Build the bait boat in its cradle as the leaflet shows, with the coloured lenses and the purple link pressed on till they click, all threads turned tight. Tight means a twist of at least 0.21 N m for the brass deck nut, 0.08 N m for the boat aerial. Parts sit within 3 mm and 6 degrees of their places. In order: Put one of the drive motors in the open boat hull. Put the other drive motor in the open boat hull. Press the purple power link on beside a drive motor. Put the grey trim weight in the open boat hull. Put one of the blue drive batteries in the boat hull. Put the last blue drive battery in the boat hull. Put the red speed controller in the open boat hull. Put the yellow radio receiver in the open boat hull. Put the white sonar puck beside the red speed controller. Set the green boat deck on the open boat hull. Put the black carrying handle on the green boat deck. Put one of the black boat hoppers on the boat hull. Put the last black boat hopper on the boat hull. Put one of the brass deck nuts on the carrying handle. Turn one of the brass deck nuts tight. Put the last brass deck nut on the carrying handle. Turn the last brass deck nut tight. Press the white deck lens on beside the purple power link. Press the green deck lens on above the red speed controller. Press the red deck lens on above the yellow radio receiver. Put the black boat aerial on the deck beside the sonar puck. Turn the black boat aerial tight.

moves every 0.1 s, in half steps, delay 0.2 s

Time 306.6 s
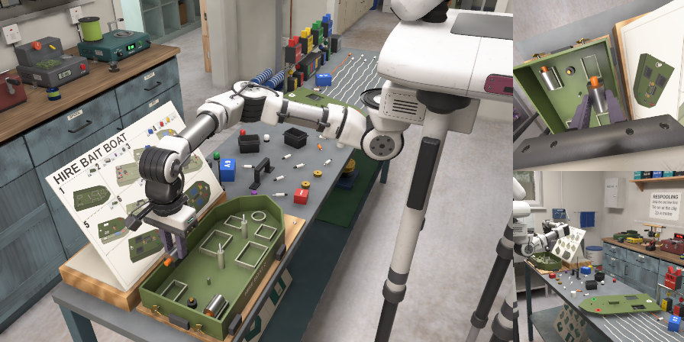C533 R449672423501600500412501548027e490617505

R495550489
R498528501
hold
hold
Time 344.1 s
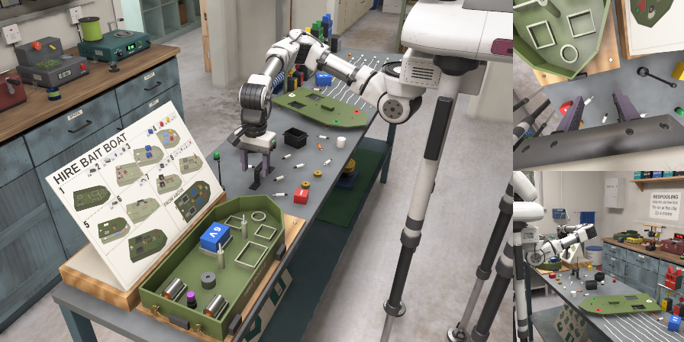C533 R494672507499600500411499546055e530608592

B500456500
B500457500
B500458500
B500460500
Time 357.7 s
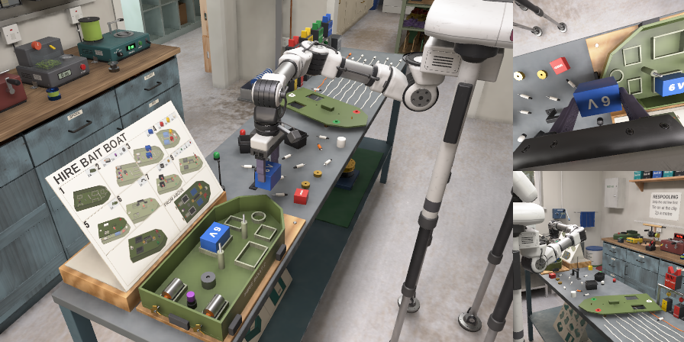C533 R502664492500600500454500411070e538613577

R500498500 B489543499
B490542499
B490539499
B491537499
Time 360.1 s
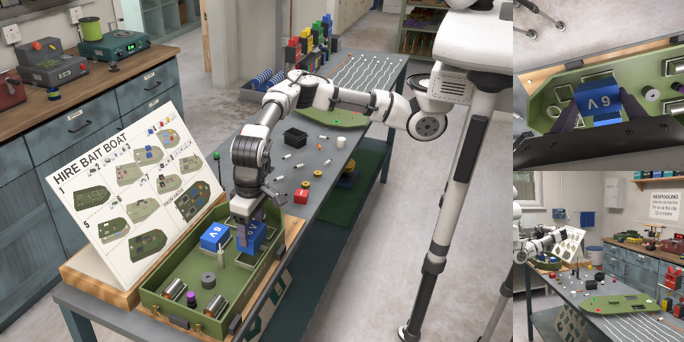C533 R492678445500600500454500411070e525619528

hold
hold
R500496500
hold
hold
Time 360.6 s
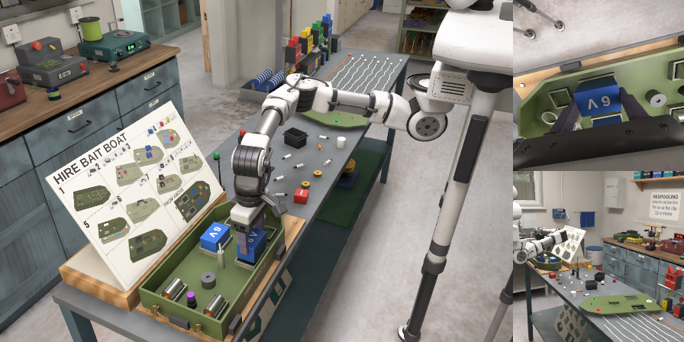C533 R492682445500600500454500411070e525621528

R498502501501498502500
R498508501500498503500
R498512501
R498510501
R500506500
hold
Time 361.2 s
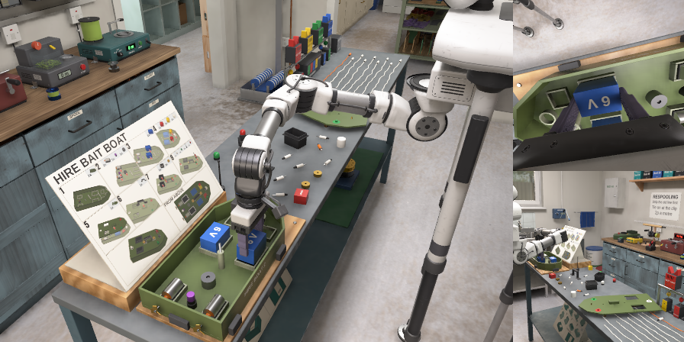C533 R491683445499600500455499411070e525622529

hold
R500498500
hold
hold
R500506500
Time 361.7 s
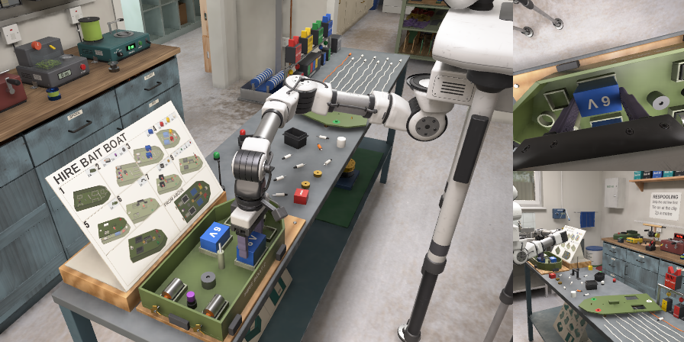C533 R491685445499600500455499411070e525623529

R500514500
R500514500
R500508500500500500510
R500504500500500500508
hold
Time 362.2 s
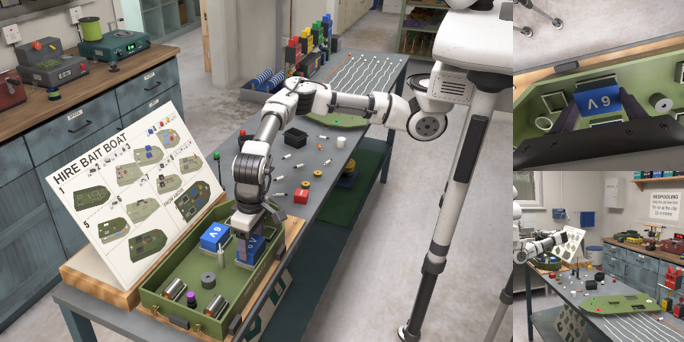C533 R491687445499600500455499411070e524624529

hold
hold
hold
hold
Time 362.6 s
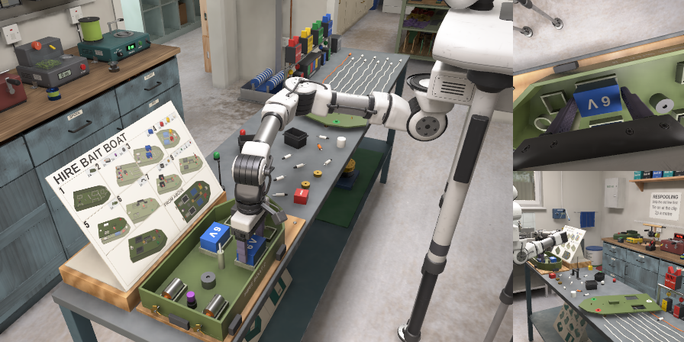C533 R491687445499600500455499411078e524624529

hold
R500470500
R501438502
R508418514
R518420532500498500500
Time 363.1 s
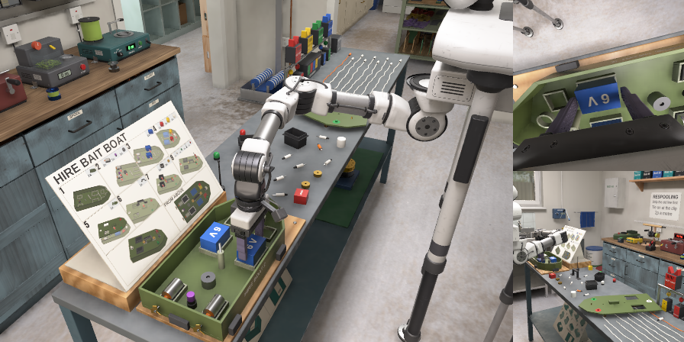C533 R491683445499600500455499411078e525623529

R535450566500496500500
R551488594502494499500
R558512608500492497500
R560518610499492498476
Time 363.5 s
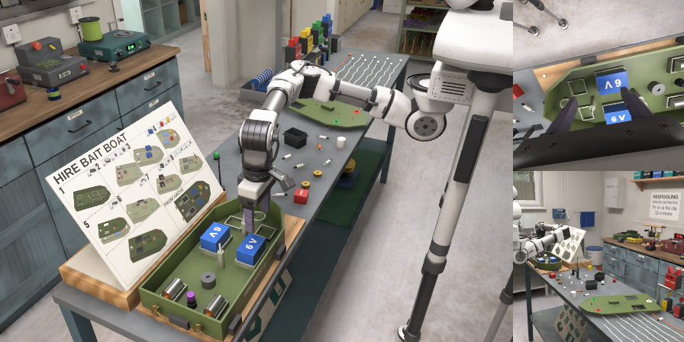C533 R497670455498600500457499410078e527615537

R561522612499492498500
R561522612500490497500
R560522610500490497500
R560522607502490499500
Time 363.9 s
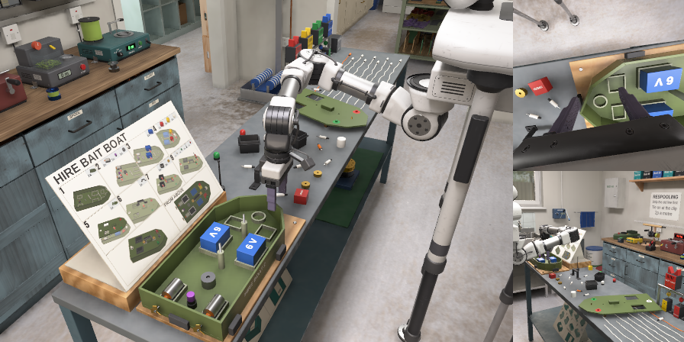C533 R510674479499600499463499407063e536615562

R558522601502492499500
R551520591500494497500
R540516572
R527512552500498500500
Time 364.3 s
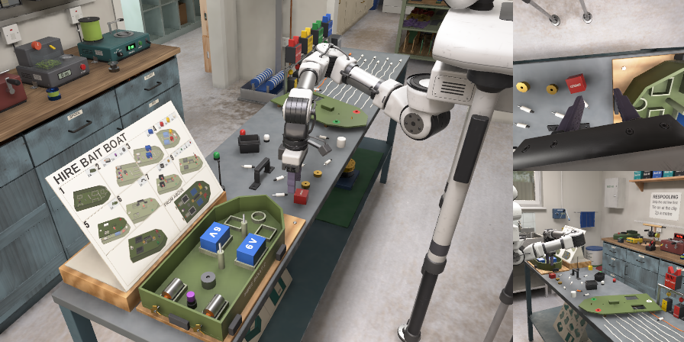C533 R523679501499600500469500405054e551617584

R514508527
hold
hold
hold
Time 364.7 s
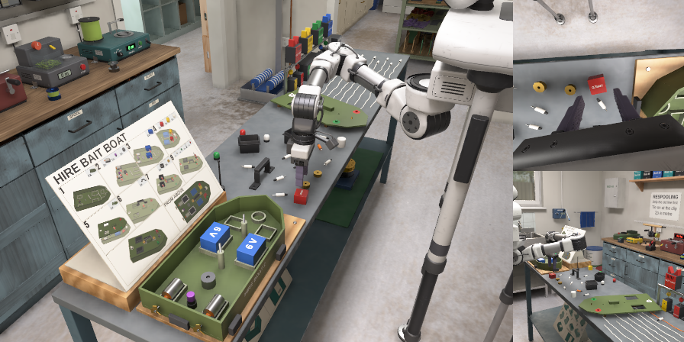C533 R528681510499600500470500405054e562619594

R501520502
R501542502
R501554502
R500554500
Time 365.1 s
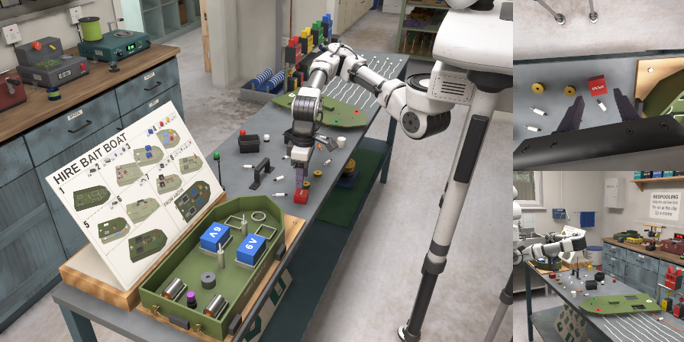C533 R528684511500600500470500405054e562620594

R500548500
R500536500
R502520499
hold
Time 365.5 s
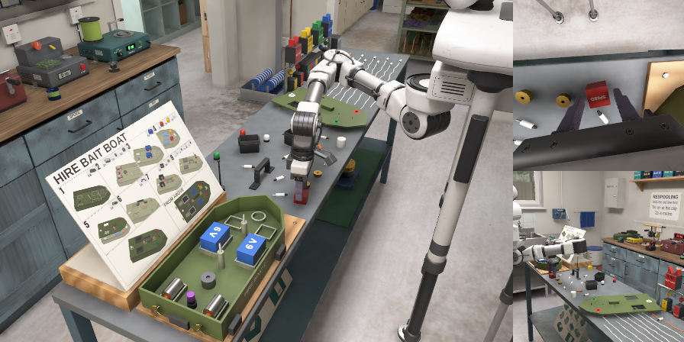C533 R528695511500600500470500405054e560625594

R500500500
R498498501500500500460
R498500501500500500460
R500500500500500500460
hold
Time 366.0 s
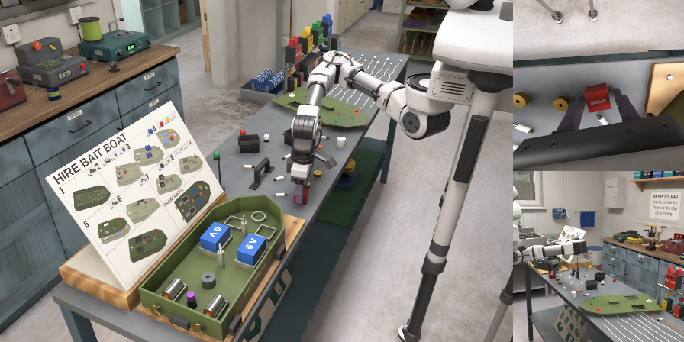C533 R528696511500600500470500405054e560627594

R500500500500500500462
hold
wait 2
R500468500
R496438495
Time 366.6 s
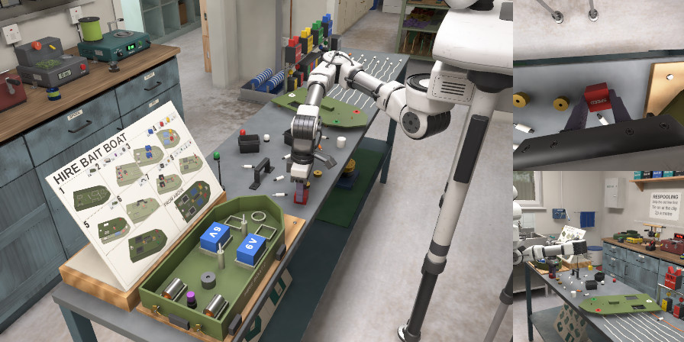C533 R528697511500600500470500405037e560627594

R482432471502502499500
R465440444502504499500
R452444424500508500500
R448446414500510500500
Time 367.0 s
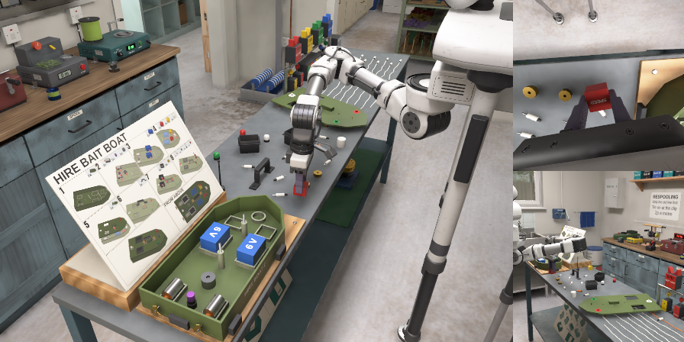C533 R527686508500600500469500405037e559621592

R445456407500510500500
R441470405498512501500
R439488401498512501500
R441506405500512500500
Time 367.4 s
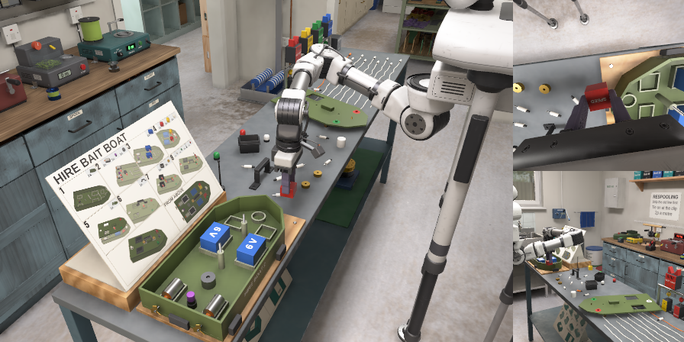C533 R515675490501600501463501407037e544615575

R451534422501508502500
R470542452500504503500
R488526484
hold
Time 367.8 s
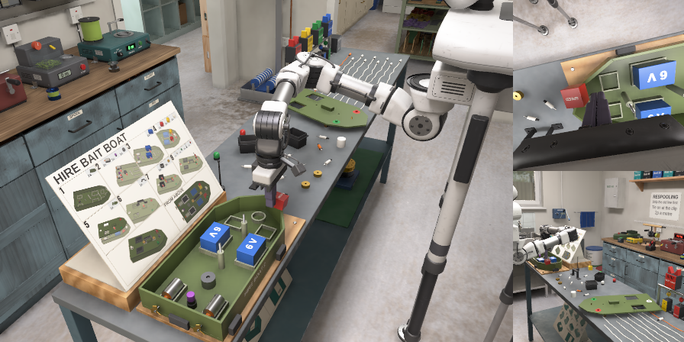C533 R503676471501600501456501410000e532616555

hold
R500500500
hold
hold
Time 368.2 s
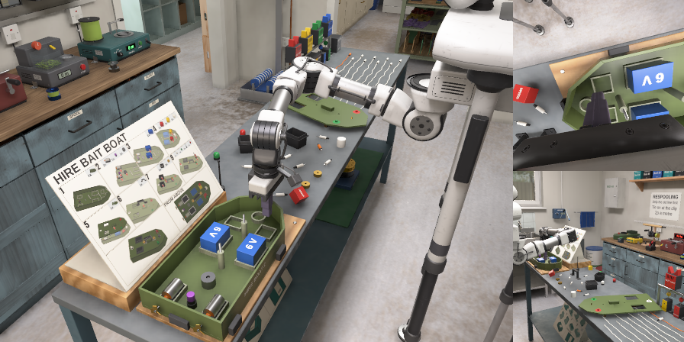C533 R502679469500600500455500411000e531618553

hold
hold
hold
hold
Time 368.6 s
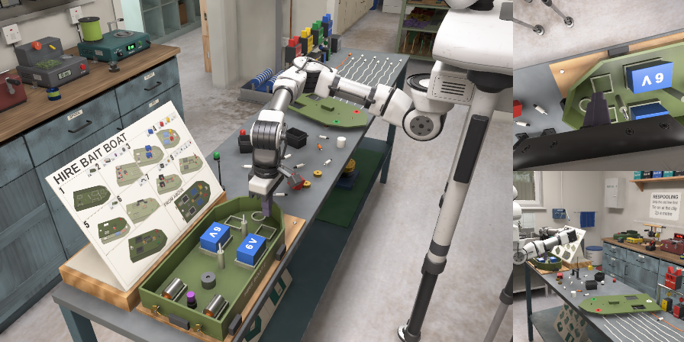C533 R501679469500600500455500411000e531618553

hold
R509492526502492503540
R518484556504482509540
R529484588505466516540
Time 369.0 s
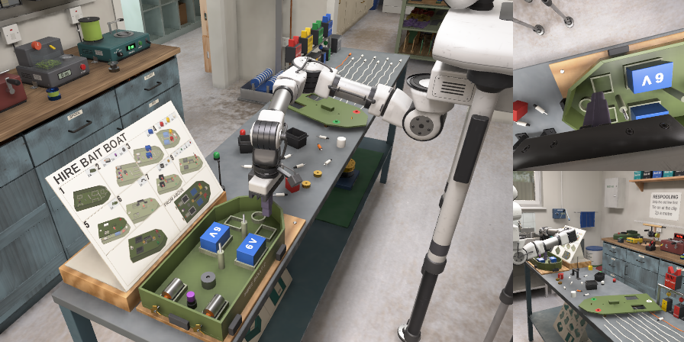C533 R501679469500600500455500411000e531618553

R536492607506450525540
R538504613505440531540
R537510609502436533539
R538516608499436533500
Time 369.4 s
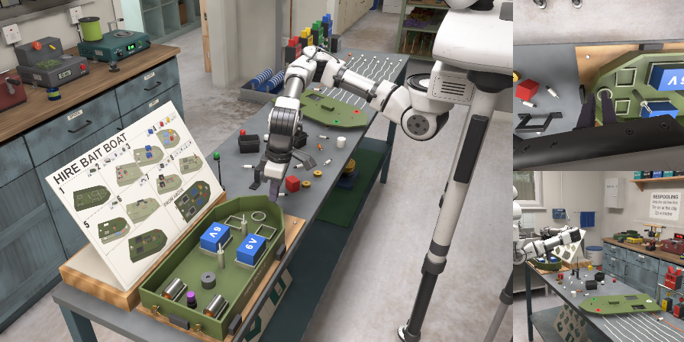C533 R507677486487599502478499402019e541614570

R537520606495438531500
R538520601493444527500
R537516592492454523500e684576587
R528512573493468515500
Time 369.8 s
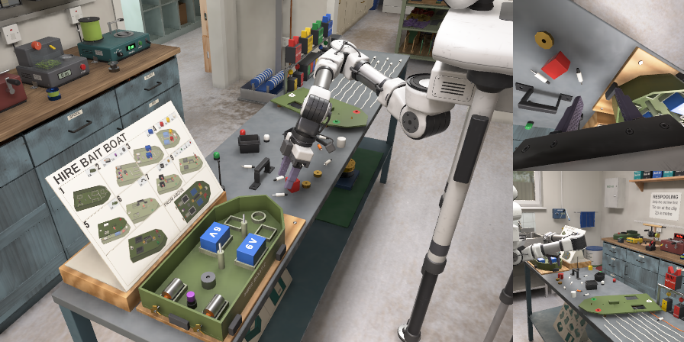C533 R516680509464593490526499403058e569620599

R519510553496482508500
R508508529498492504500
hold
R501500502502500499500
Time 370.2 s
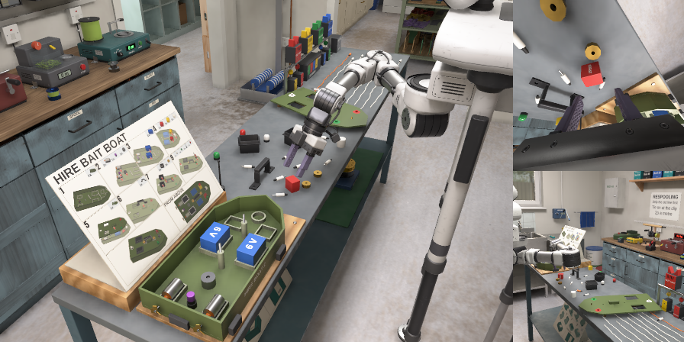C533 R522683525457587475549500413058e602632611

hold
R500504500
R497524500
R496544498
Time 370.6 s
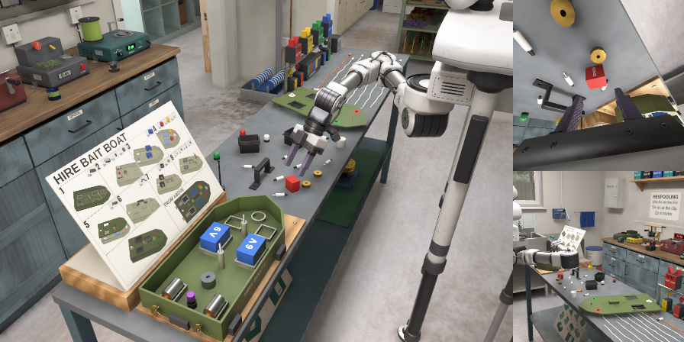C533 R523683526457587475550500414058e604633612

R499552498
R502548499
R502538499
R502528499
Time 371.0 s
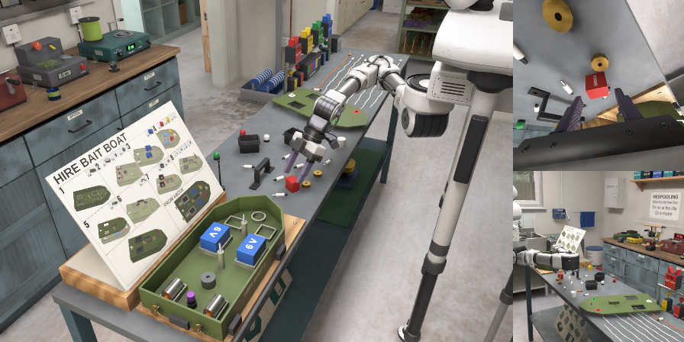C533 R522691526457587475550500413058e603637612

R500516500
hold
hold
R500498500500498500460
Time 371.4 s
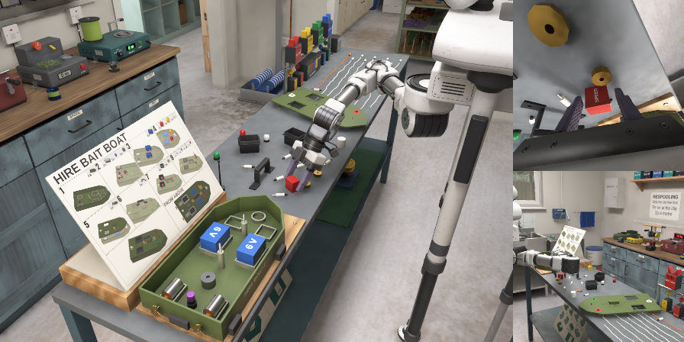C533 R522697526457587475550500414058e602640612

R500500500500498500460
R500500500500500500460
hold
R500500500500500500460
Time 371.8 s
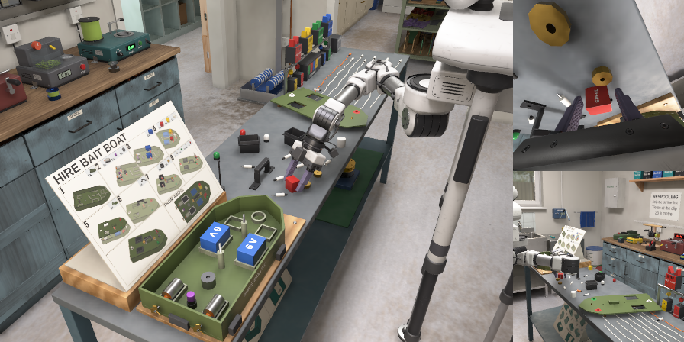C533 R522697526457587475551500414056e603640612

R500500500500500500462
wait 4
R500470500
R500446500500504497500
R505452494507524483500
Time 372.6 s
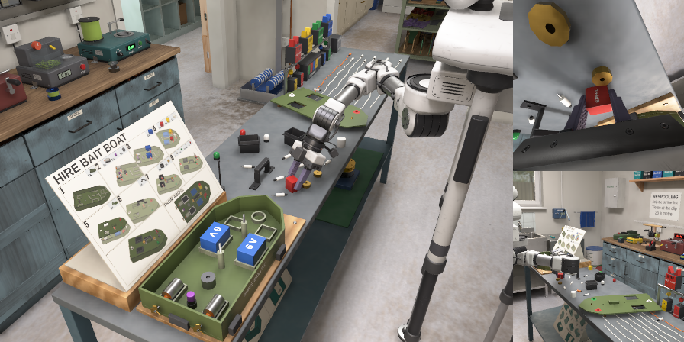C533 R522697526457587475551500414037e602640612

R507472485515544467500
R506484481517554458500
R509486481512558455500
R510488483508558453500
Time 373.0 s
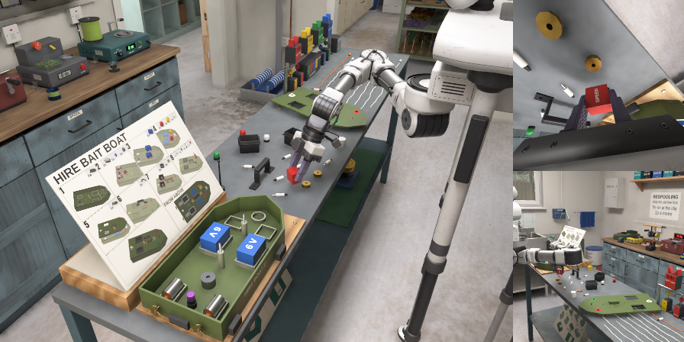C533 R523688525465593486535499406037e591629609

R509490481503556453500
R508494480496556454500
R508496480492556454500
R509498481487556455500
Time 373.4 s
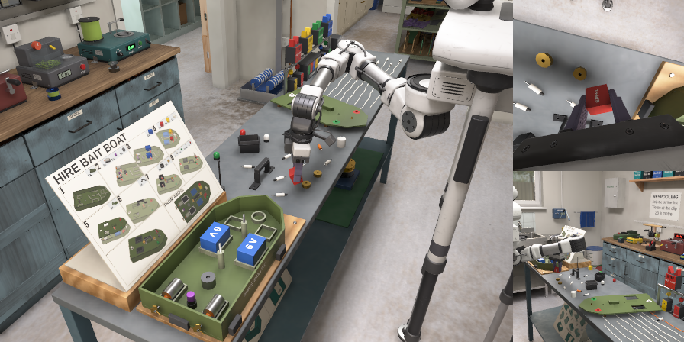C533 R525686520497600500493500400037e570619599

R508502480481556457500
R508506480476556460500
R508508480473556463500
R508512480470556465500
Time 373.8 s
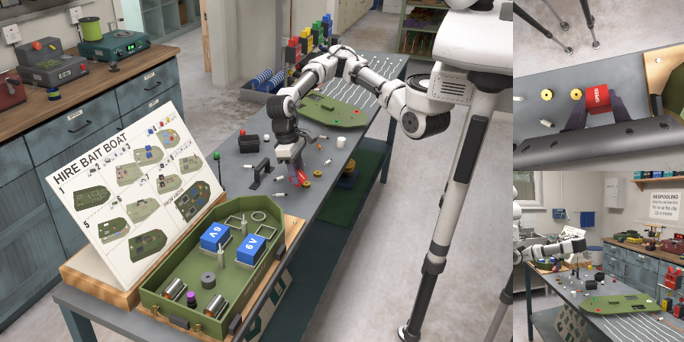C533 R527685516527595485452500412037e564624596

R506514478467556467500
R505516479463556473500
R505518479459556478500
R506520481457556482500
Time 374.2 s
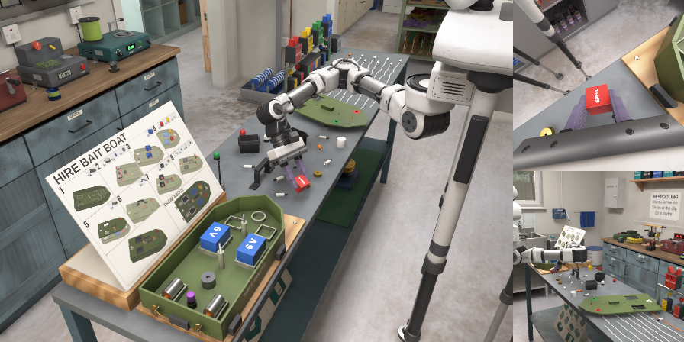C533 R528687511537579451420500440037e571637602

R504520482459552488500
R503522488475532493500
R502524496490510497500
R500518500
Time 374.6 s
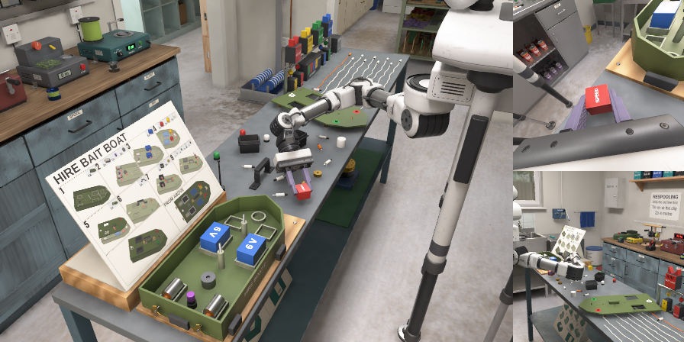C533 R529692507519553418403500477037e591657607

hold
hold
hold
hold
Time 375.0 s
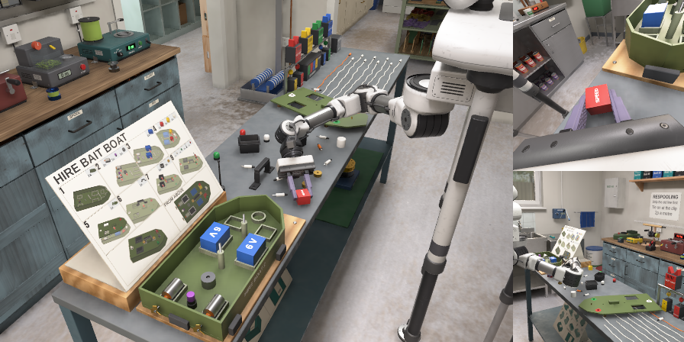C533 R529695507516549415402500482037e594661607

R500504500
R500510500
R500512500
R500512500
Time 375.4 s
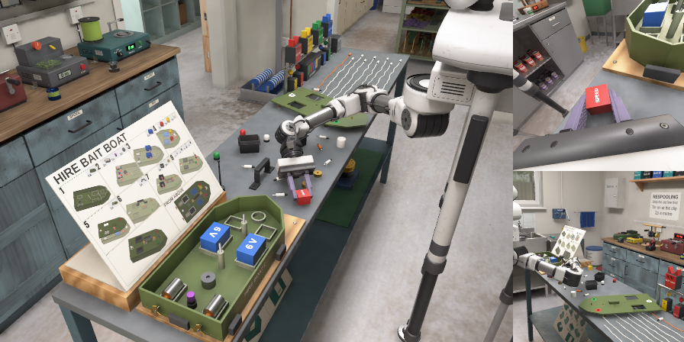C533 R529696507516550415402500482037e594661607

R500512500
R500500500
hold
hold
